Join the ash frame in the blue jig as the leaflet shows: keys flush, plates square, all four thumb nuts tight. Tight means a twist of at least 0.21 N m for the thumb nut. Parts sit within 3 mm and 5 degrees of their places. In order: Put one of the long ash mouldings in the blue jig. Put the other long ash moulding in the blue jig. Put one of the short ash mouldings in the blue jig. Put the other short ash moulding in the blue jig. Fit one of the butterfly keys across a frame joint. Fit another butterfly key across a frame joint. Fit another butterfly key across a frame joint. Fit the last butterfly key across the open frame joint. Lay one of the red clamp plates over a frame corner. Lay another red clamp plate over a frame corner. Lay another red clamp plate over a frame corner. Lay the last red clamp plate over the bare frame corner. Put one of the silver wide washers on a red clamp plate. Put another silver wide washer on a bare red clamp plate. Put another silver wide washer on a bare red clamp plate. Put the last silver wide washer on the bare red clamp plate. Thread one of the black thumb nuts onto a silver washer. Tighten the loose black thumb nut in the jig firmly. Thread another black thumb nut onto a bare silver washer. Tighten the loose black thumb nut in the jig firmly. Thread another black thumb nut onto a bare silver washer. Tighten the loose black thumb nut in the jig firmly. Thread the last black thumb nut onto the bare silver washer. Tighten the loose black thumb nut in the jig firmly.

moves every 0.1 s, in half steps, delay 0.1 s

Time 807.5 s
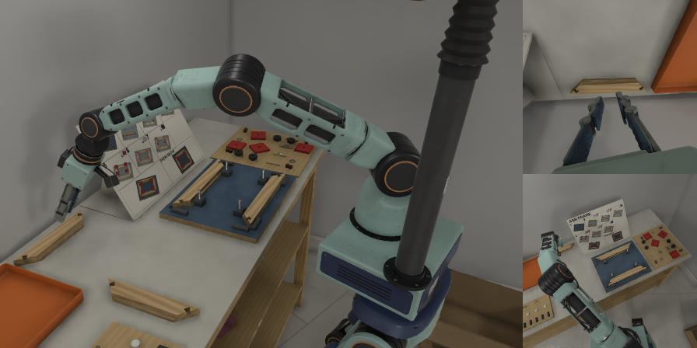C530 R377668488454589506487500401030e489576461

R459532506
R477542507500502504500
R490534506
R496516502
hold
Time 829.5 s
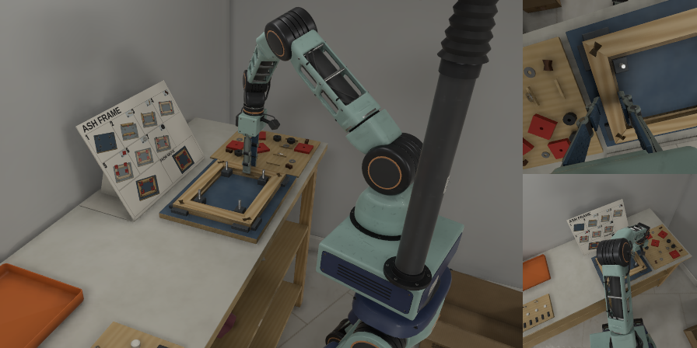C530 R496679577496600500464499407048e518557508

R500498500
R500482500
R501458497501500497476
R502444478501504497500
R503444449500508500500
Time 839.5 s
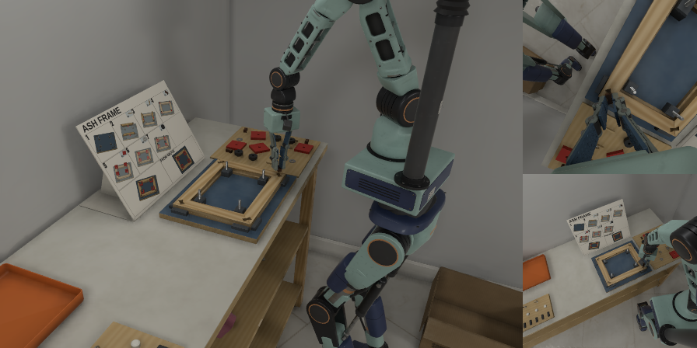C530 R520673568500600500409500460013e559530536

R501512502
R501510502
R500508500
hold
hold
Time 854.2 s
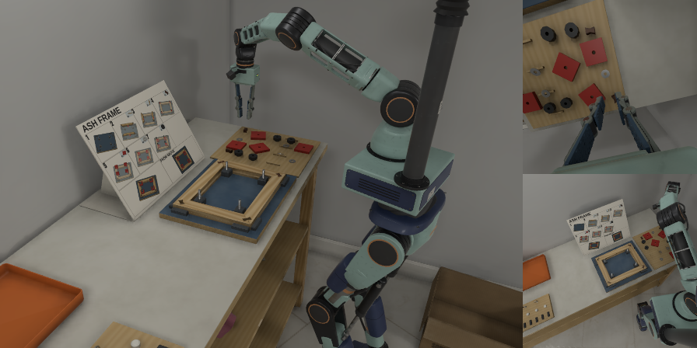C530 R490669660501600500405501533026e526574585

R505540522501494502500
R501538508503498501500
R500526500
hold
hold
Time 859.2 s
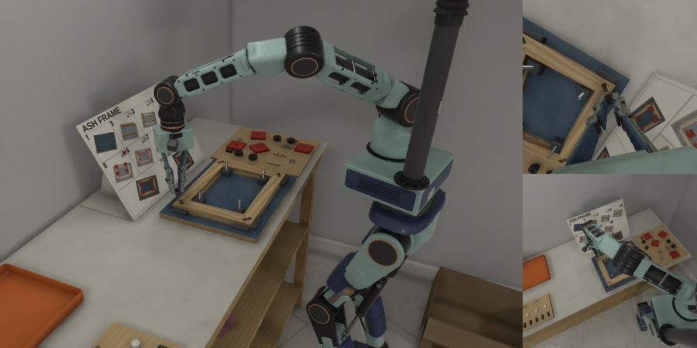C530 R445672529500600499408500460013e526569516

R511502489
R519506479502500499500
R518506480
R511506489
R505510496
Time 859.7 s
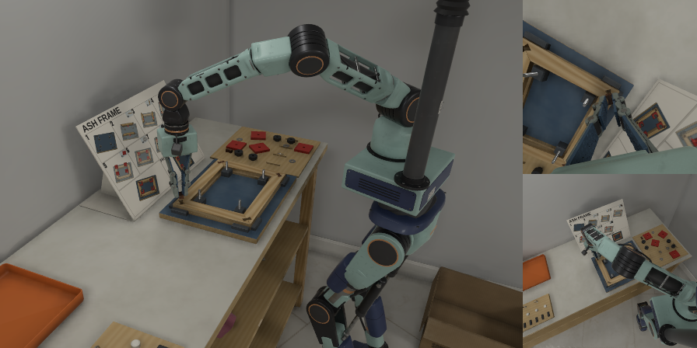C530 R449673525500600500408500460013e528567512

R500512500
R498512501
R500510500
R500506500
hold
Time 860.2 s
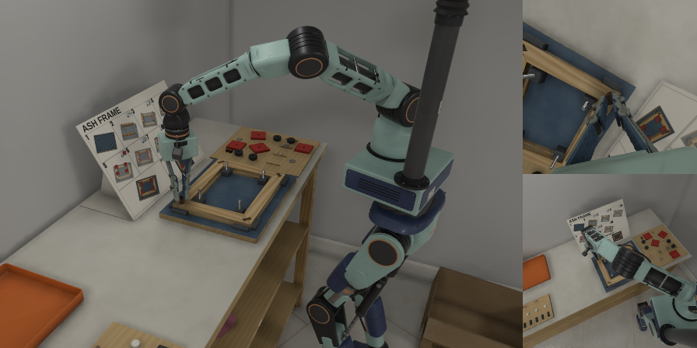C530 R449676525500600499408500460013e528568512

hold
hold
R500504500
R502508499502502499500
R500510500
R500508500500500500500
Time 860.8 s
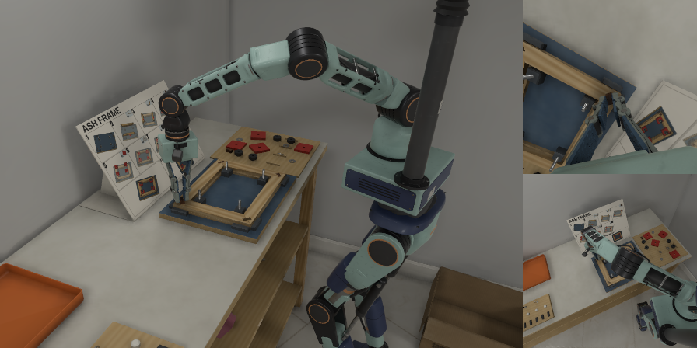C530 R449677525501600500408501461013e527570512

hold
hold
R500500500
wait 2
R500502500
R500504500500500500510
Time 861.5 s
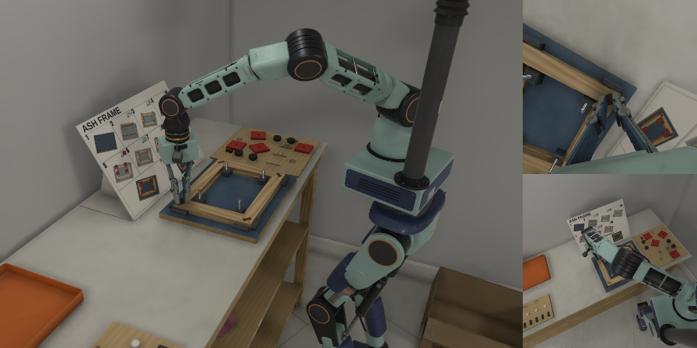C530 R449678525500600500408500461013e527570512

R500504500500500500506
hold
hold
hold
R500494500
R500488500500500500488
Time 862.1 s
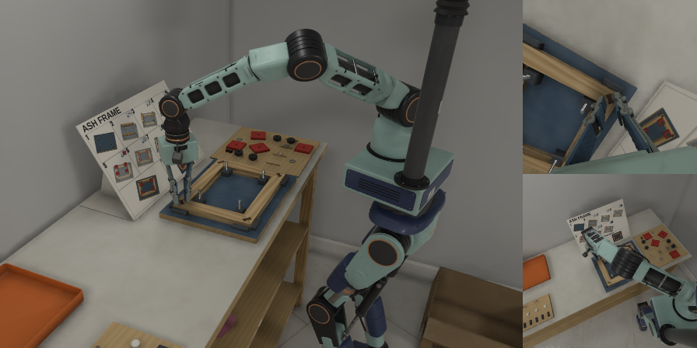C530 R449678525501600500408500461019e527570512

R500490500
hold
hold
R500502500
R500508500
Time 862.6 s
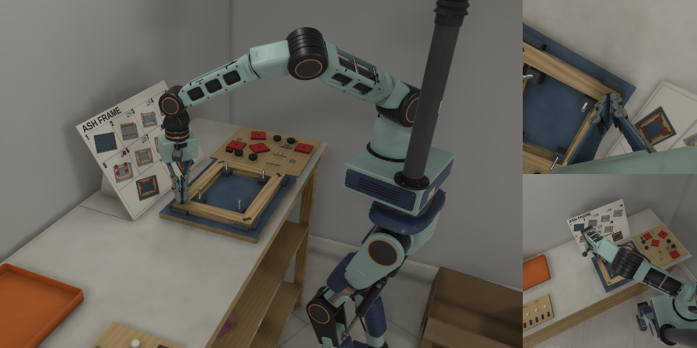C530 R449677525500600500408500461004e527569512

R500514500
R500512500
R500508500
hold
hold
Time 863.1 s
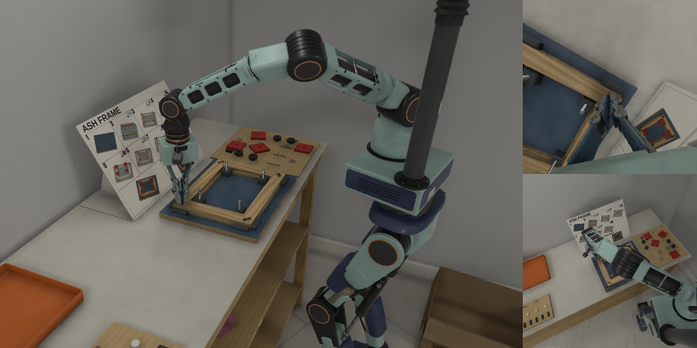C530 R449679525500600500408500461003e527570512

R500474500
R502448506500498500524e514476498
R513440536500492500500
R523452571500486500500
R528472594500482500500
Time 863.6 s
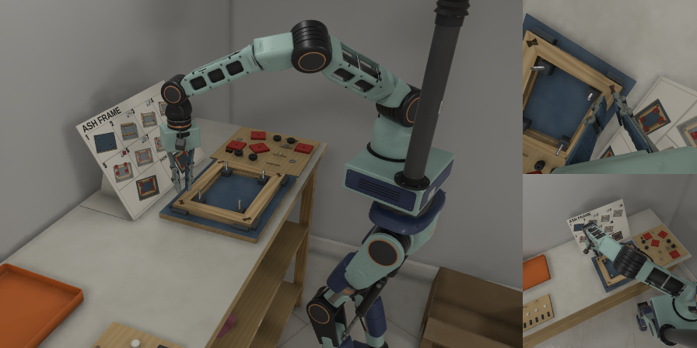C530 R451668533500600500411500455026e530562515

R534490603499480498500
R536500606499478498500
R535500605500478500500
R536500606502478499500e499484546
R535500605502478499500e498490546
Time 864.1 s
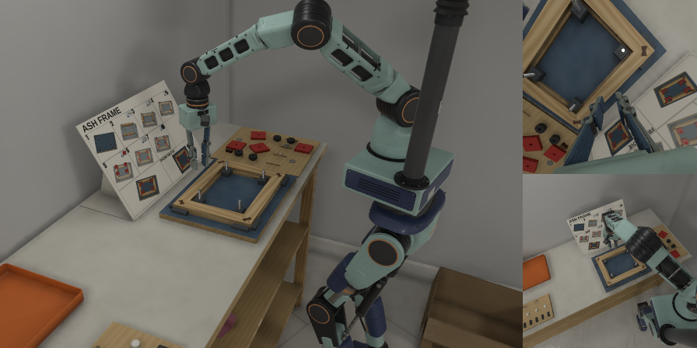C530 R460667562500600499422500438026e531555530

R532500604502480499500e498490553
R536500606500480500500e500492556
R536498606500478500500
R535500605502478499500
R535500605502478499500
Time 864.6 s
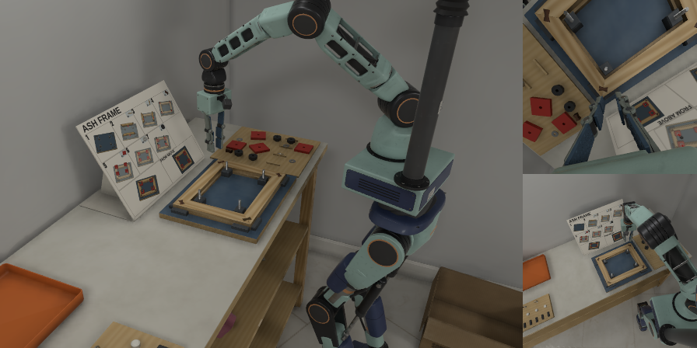C530 R469666591500600500437500423026e530552546

R534502603500478500500
R531508595500480500500
R526516584502484499500
R520526563502488499500
R513534542500492500500
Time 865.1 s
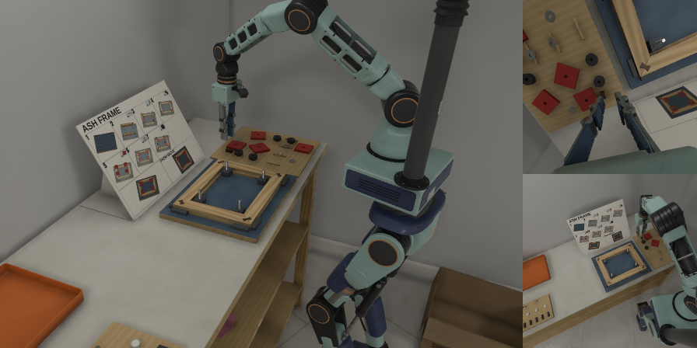C530 R477670616501600499451500413026e530555562

R507540521500496500500
R503542507e484522504
R502528504
R500510500
hold
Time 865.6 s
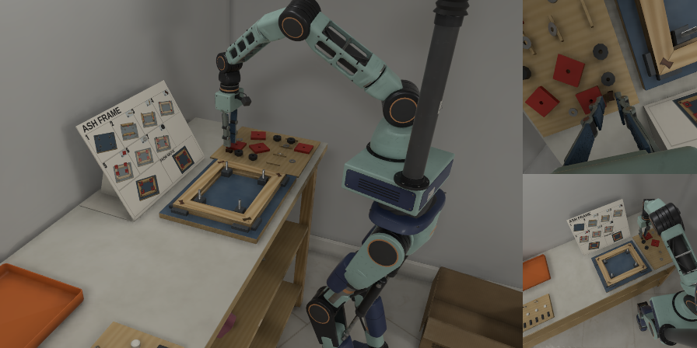C530 R478678619501600499452500412026e527560565

hold
R497506499501504502492
R495516498501508502500
R497526497500506500500
R497528499
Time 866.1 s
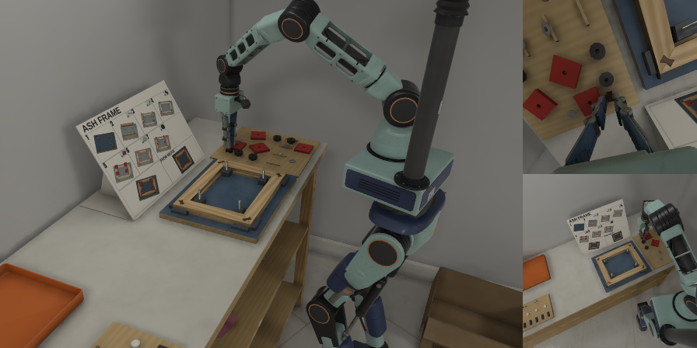C530 R477681618500600500449500414018e526561565

R499518503
R501506502500500500489
hold
hold
hold
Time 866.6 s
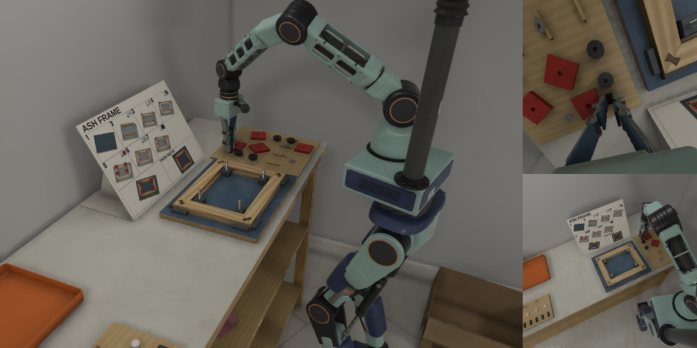C530 R477684619500600500449500414013e525563565

R499496498
R499468498
R502434495
R506416472500494500500
R507420443500486500500
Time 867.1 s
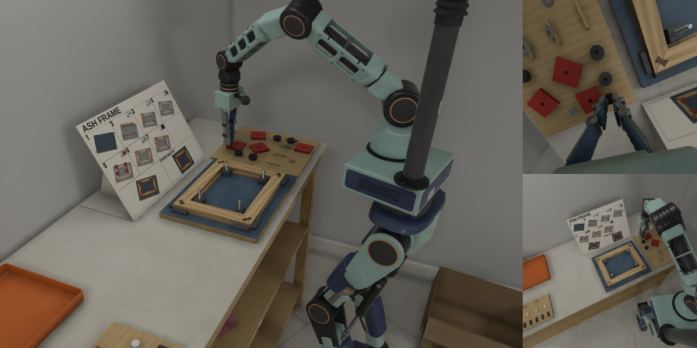C530 R478672616499600500451499413013e530555562

R509446407502478499500
R513478380499474498500e534454432
R514498371499470498500e531464433
R514502373499470498500
R514500373499470498500
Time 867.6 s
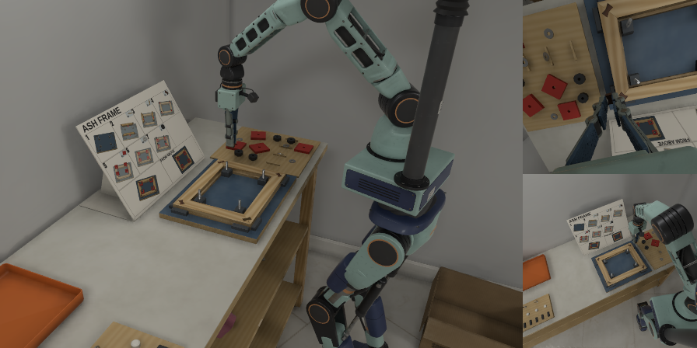C530 R481665585499600501474500403013e541542545

R513500369499470498500
R513502369499470498500
R514502371497470499500
R514500371497470499500
R514500373500470500500
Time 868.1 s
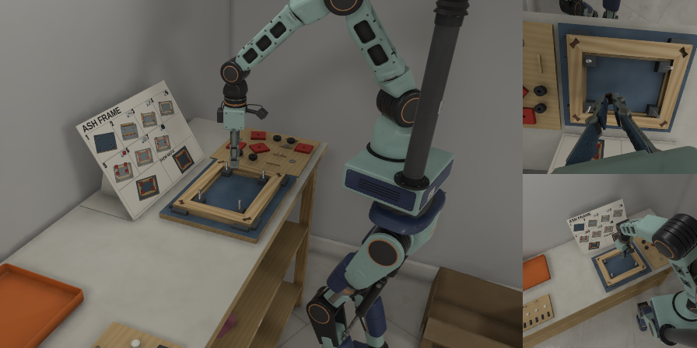C530 R486665549500600500503500400013e550536532

R514500373500470500500e524494453
R514500371497470499500e519500453
R514504373497470499500
R514506382500472500500
R511510402500476500500
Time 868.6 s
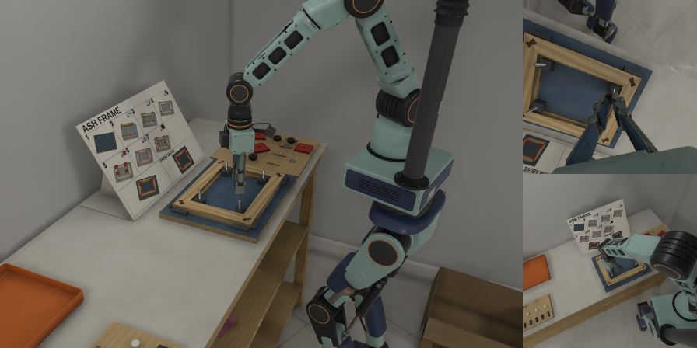C530 R491665514500600501532501405013e556536520

R508518430497484499500
R504530457497490499500
R501536476498494501500
R501524487
R501508497
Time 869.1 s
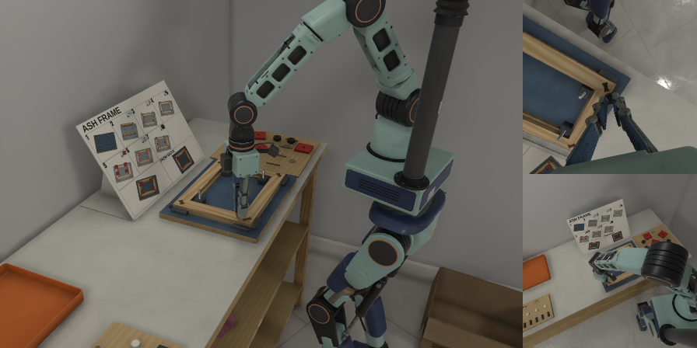C530 R492672503500600500540500408013e553540515

hold
hold
R514502512
R524506520
R520508518
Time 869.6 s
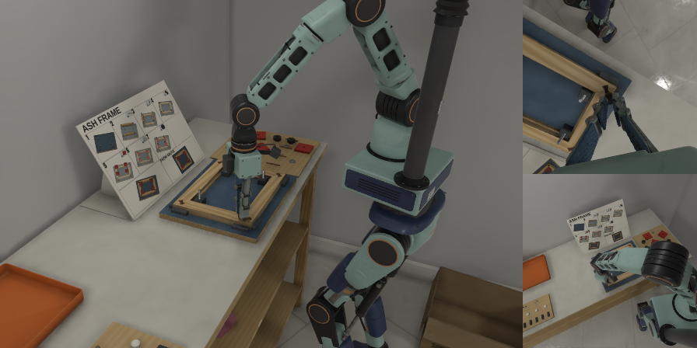C530 R495673505500600500540500408013e554539516

R510510509
R503512503
R501512502502500499500
R500508500
hold
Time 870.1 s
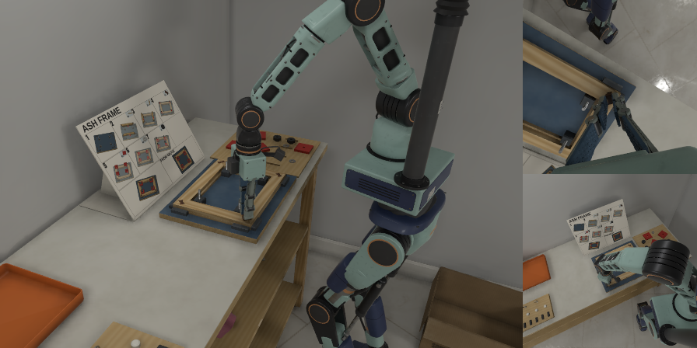C530 R496676506500600500540500408013e553539516

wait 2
R500502500
R500504500
R500506500
R500508500
hold
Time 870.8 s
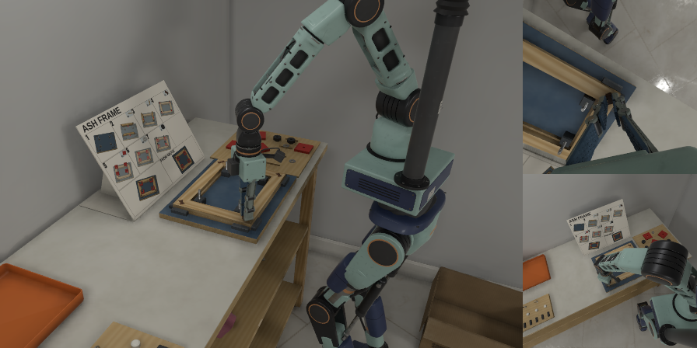C530 R496677506500600500540500408013e553540515

hold
hold
R500502500
R500504500500500500510
R500504500500500500506
hold
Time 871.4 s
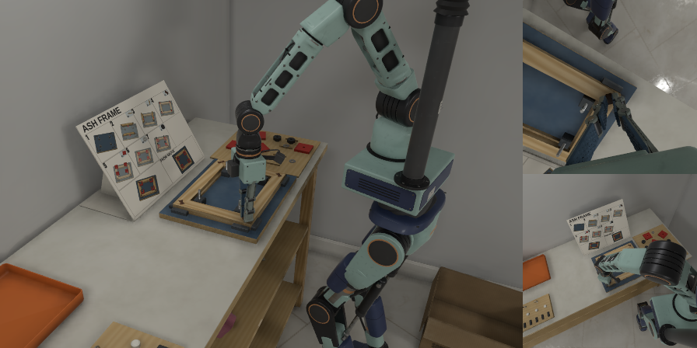C530 R496678506500600500540500408017e552540515

hold
hold
R500494500
R500488500500500500488
R500490500
hold
